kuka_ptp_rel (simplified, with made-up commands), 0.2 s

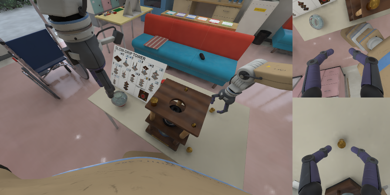R joints 88 34 -126 56 -56 18 -80, 466 -423 59, 0 0 -100, -95 -30 0, 52, tips 0 -34 146, 0 34 146. L joints 154 17 -115 118 -54 50 -120, 287 142 403, 0 0 -100, -70 -72 1, 40, tips 0 29 146, 0 -28 146. Torso joints 495. Base. Head 4 54. Camera 95 4 635, 58 4 -81, 7 -100 0

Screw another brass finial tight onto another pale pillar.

R: PTP_REL {A1 -2.72, A2 -1.23, A3 -0.29, A4 -2.90, A5 1.98, A6 0.46, A7 -0.40}
R: GRIP(44.0)
L: GRIP(39.8)
